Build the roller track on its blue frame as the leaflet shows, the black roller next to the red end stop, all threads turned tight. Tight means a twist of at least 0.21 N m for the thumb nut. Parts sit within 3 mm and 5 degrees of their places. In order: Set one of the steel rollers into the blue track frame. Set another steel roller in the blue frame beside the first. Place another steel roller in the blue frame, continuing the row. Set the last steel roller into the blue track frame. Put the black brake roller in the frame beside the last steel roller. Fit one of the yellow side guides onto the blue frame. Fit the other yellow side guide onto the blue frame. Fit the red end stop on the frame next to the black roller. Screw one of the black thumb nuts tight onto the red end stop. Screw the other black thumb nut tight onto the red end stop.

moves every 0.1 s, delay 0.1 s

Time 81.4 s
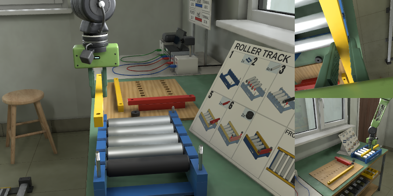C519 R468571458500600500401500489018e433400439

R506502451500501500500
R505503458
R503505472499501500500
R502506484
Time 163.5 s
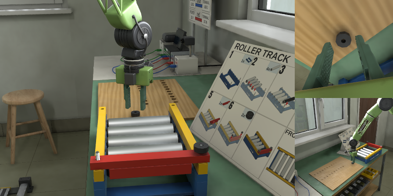C519 R489600513500600500594500465042e443443467

R500511500
R500505500
hold
R500500500500500500460
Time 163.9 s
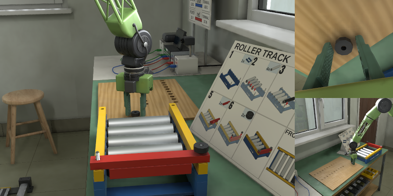C519 R489604513500600500594500465042e444445468

R500500500500500500460
R500500500500500500460
hold
hold
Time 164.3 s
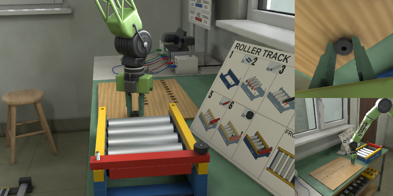C519 R489604513500600500594500465029e444445468

hold
hold
hold
R500488500
R500475498500499500500
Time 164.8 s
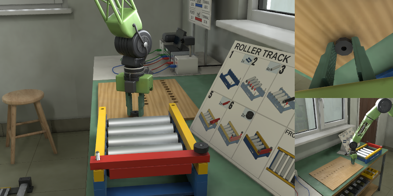C519 R489603513500600500594500465029e443444467

R499460493500496500500
R498454486500493500500
R497454476500489500500
R496459466500484500500
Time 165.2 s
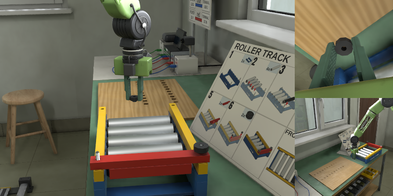C519 R489585507501600500597499475029e438429459

R495469458500479500500
R494476452500476501500
R493484448499475501500
R494489447499474500500
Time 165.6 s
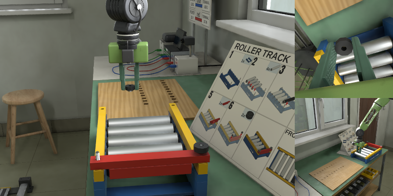C519 R486574487500600501600500508029e436415445

R493494446499474500500
R493498445499474500500
R494499445500473500500
R493499446500473500500
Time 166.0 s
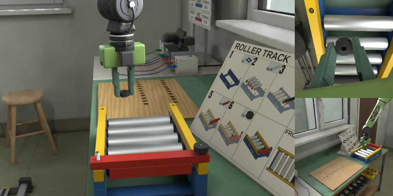C519 R483572464501600501589499546029e437408432

R493500446499474500500
R493500446499474501500
R494500445499473501500
R494500445500473500500
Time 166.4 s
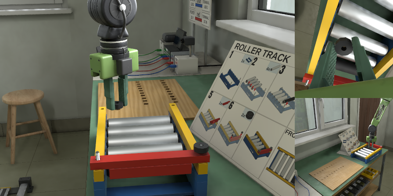C519 R480572441500600500564500576029e440403419

R493500446500473500500
R493501446499473500500
R493501445499473500500
R493502446500474500500
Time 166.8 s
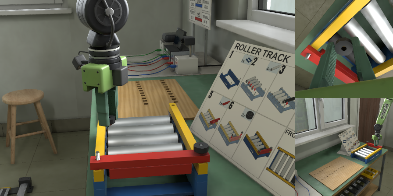C519 R477573418500600500530500596029e442400404

R494502452500477500500
R495504460499480500500
R496506472499486500500
R498508484500492500500
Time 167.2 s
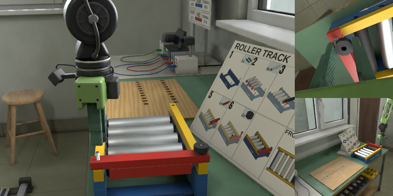C519 R475574401500600500501500600029e446399392

R499505494
R500502499
hold
R500500500
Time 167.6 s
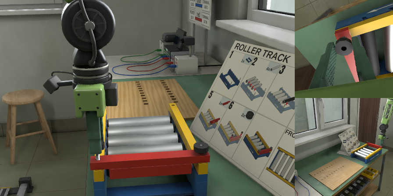C519 R475576399500600500498500600029e447400391

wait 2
R500501500
R500503500
R500506500
R500507500
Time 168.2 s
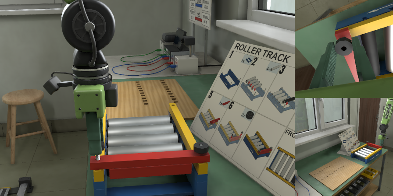C519 R475576399500600500498500600029e448401392

R500506500
R500505500
R500504500
hold
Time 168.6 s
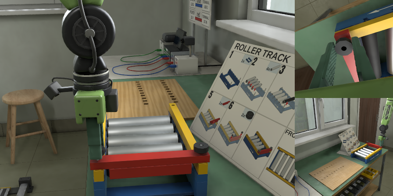C519 R475579399500600501498499600029e450403392

hold
R500501500500516500500
R500501500500533500500
R500501500500540500500
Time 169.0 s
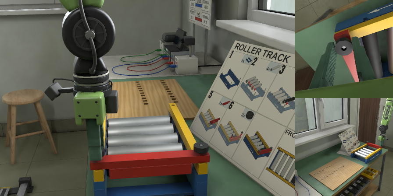C519 R475579399500600501514499599029e450403392

R500501500500540500500
R500501500500540500500
R500501500500541500500
R500501500500541500500
